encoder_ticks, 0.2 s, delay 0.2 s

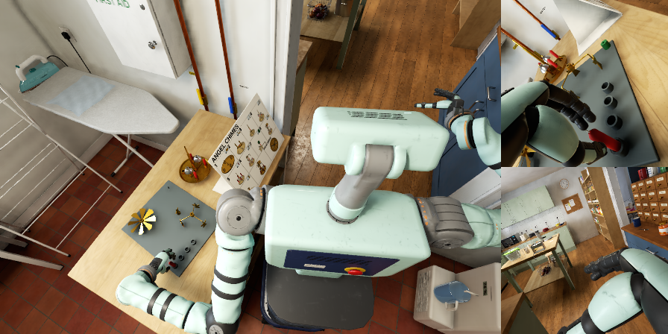R joints -3 85 20 138 -157 64 -64, 434 -324 1302, 71 60 -37, 65 -76 3, 81, tips 13 -10 103, 18 89 104, 3 90 105. L joints -51 6 69 101 126 -104 -51, -71 523 933, 11 -1 -99, -99 12 -11, 24, tips 13 -21 104, 20 -58 106, 6 -58 105. Torso joints 375. Base. Camera -234 143 1871, 54 11 -83, 11 -99 -6
2013,3011,2279,3622,264,2781,1322,81,13,-10,103,18,89,104,3,90,105,1468,2118,2831,3202,3479,863,1463,24,13,-21,104,20,-58,106,6,-58,105,375,0,0,2048

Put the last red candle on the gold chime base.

2013,3011,2278,3622,264,2781,1322,81,13,-10,103,18,89,104,3,90,105,1477,2115,2830,3192,3468,865,1451,24,13,-20,104,20,-58,106,6,-58,105,375,0,0,2048
